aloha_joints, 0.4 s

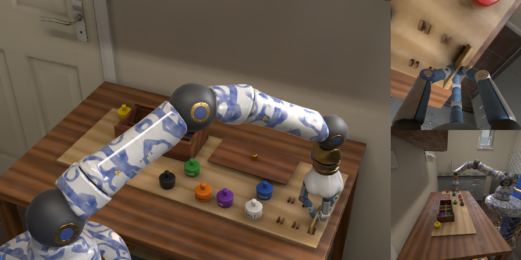R joints 32 59 -23 62 22 63 37, 500 -414 39, 0 -1 -100, -3 -100 1, 0, tips 0 -10 146, 5 5 145, -5 4 145. Torso joints 502. Base. Camera -532 -594 1050, 72 36 -60, 43 -90 -2
[0.557, 1.028, -0.397, 1.082, 0.377, 1.093, 0.650, 0.00, 0.000, -0.010, 0.146, 0.005, 0.005, 0.145, -0.005, 0.004, 0.145, 0.502, 0.000, 0.000, 0.000]

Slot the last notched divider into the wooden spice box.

[0.551, 0.997, -0.404, 1.081, 0.369, 1.123, 0.657, 0.17, 0.000, 0.014, 0.131, -0.019, -0.011, 0.123, 0.021, -0.012, 0.122, 0.502, 0.000, 0.000, 0.000]
